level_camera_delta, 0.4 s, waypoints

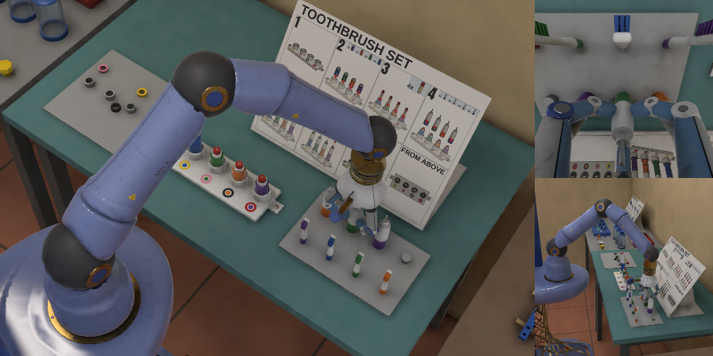R 216 1291 806, 0 100 0, -41 0 91, 20, tips 0 -19 132, 15 8 132, -15 8 132. Base. Camera 2186, 3 82 57, 100 -4 0

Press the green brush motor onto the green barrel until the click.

R500497500500500500485t500515490i480489483m520489483 B500500500
